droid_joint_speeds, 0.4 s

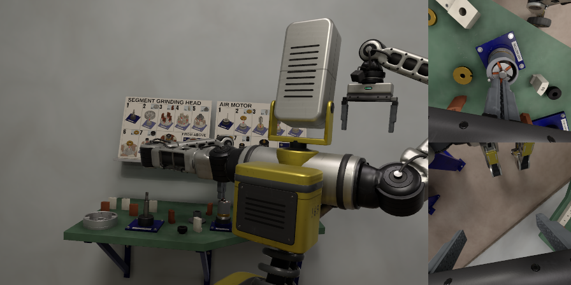R joints 139 33 -78 100 -37 115 -96, 255 -115 424, 0 0 -100, 0 100 0, 110. L joints 112 95 -103 124 -86 99 -65, 303 397 125, 0 0 -100, -100 8 0, 2. Torso joints 392. Base. Camera -714 -283 418, 81 58 -7, 58 -81 5

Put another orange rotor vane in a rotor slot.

[0.00, 0.00, 0.00, 0.00, 0.00, 0.00, 0.00, 0.00, -0.03, 0.01, -0.02, 0.01, -0.03, -0.04, 0.00, 1.00, 0.000, 0.000, 0.000, 0.000]
